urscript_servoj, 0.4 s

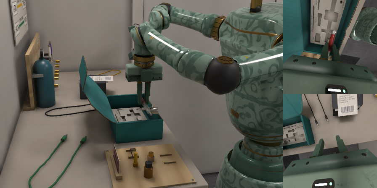R joints 120 54 -97 129 105 -98 106, 512 -207 146, 43 1 -90, 0 -100 -1, 40. L joints 99 21 -76 90 130 -128 22, 554 83 113, 0 1 -100, -100 1 0, 11. Torso joints 192. Base. Camera 786 1006 483, -22 -91 -34, -97 23 2
servoj([2.0937, 0.9439, -1.6925, 2.2489, 1.8345, -1.7081, 1.8540]) # right
rq_move(163) # right
servoj([1.7344, 0.3749, -1.3210, 1.5645, 2.2657, -2.2375, 0.3895]) # left
rq_move(229) # left
set_torso([0.192])
set_base([0.000, 0.000, 0.0000])

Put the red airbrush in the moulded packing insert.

servoj([2.0895, 0.9413, -1.6938, 2.2471, 1.8304, -1.7055, 1.8539]) # right
servoj([1.6704, 0.1346, -1.3241, 1.3441, 2.1053, -2.1690, 0.3491]) # left
rq_move(255) # left
set_torso([0.193])
set_base([0.000, 0.000, -0.0001])
